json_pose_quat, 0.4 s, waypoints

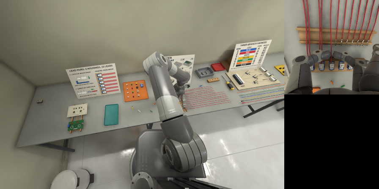R 566 -162 35, -8 -3 -100, -98 -19 8, 5, tips 0 -15 158, 30 123 158, 0 14 160, -30 119 162. Base. Camera 9 157 986, 53 0 -85, 1 -100 0
{"arm": {"position": [0.566, -0.162, 0.035], "rotation": [0.037, 0.772, -0.635, -0.019], "gripper": 0.005, "thumb": [0.000, -0.015, 0.158], "index": [0.030, 0.123, 0.158], "middle": [0.000, 0.014, 0.160], "ring": [-0.030, 0.119, 0.162]}, "base": [0.000, 0.000, 0.000]}

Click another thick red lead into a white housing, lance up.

{"arm": {"position": [0.569, -0.239, 0.038], "rotation": [0.055, 0.771, -0.633, -0.045], "gripper": 0.006, "thumb": [0.000, -0.016, 0.158], "index": [0.030, 0.124, 0.157], "middle": [0.000, 0.013, 0.160], "ring": [-0.030, 0.125, 0.157]}}
